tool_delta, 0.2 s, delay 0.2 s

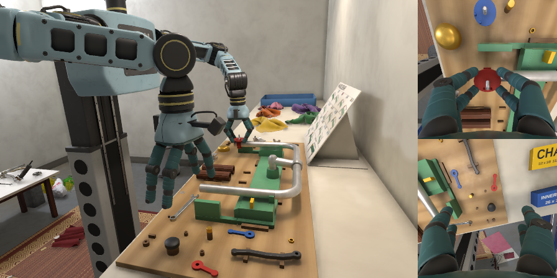R -59 199 438, -1 100 0, -54 0 -84, 112, tips 19 -66 131, 19 66 131, -19 66 131, -19 -66 131. L 104 274 985, 1 100 0, 95 -1 -31, 29, tips 19 23 131, 19 -23 131, -19 -23 131, -19 23 131. Base. Camera 364, -2 26 96, 100 6 0

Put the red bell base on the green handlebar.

R500500500t500500500i500500500m500500500r500500500 L500537500499500500485t500495499i500510497m500509498r500490497 B500500500
